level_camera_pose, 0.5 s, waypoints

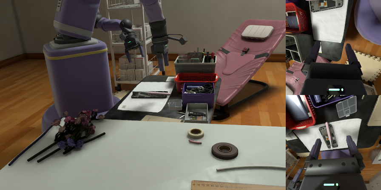R 66 301 1097, 9 99 -4, -33 0 -94, 68. L -57 316 1339, 24 86 -44, -86 40 32, 68. Camera 459, -3 36 93, 100 8 0
R517575524509599496467500406068 L486579585524586456414540532068

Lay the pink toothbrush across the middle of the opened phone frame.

done
